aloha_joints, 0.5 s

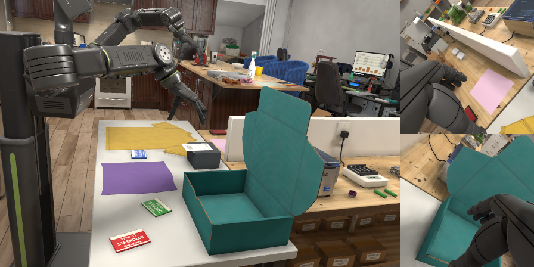R joints 127 68 -114 120 -102 69 -126, 499 -275 1049, 0 0 -100, 100 0 0, 81, tips 13 -10 103, 18 89 104, 3 90 105, -11 90 102, -24 88 86. L joints 148 43 -124 103 101 -69 53, 524 187 1181, 0 0 -100, -100 0 0, 81, tips 13 10 103, 18 -89 104, 3 -90 105, -11 -90 102, -24 -88 86. Torso joints 671. Base. Camera 450 -1176 1302, 10 94 -31, 99 -8 9
[2.578, 0.754, -2.158, 1.790, 1.768, -1.198, 0.921, 1.00, 0.013, 0.010, 0.103, 0.018, -0.089, 0.104, 0.003, -0.090, 0.105, -0.011, -0.090, 0.102, -0.024, -0.088, 0.086, 2.223, 1.193, -1.997, 2.089, -1.786, 1.207, -2.207, 1.00, 0.013, -0.010, 0.103, 0.018, 0.089, 0.104, 0.003, 0.090, 0.105, -0.011, 0.090, 0.102, -0.024, 0.088, 0.086, 0.671, 0.000, 0.000, 0.000]

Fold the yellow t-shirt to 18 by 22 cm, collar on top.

[2.582, 0.759, -2.157, 1.794, 1.768, -1.200, 0.922, 1.00, 0.013, 0.010, 0.103, 0.018, -0.089, 0.104, 0.003, -0.090, 0.105, -0.011, -0.090, 0.102, -0.024, -0.088, 0.086, 2.226, 1.194, -1.996, 2.094, -1.786, 1.210, -2.204, 1.00, 0.013, -0.010, 0.103, 0.018, 0.089, 0.104, 0.003, 0.090, 0.105, -0.011, 0.090, 0.102, -0.024, 0.088, 0.086, 0.671, -0.051, 0.081, 0.086]
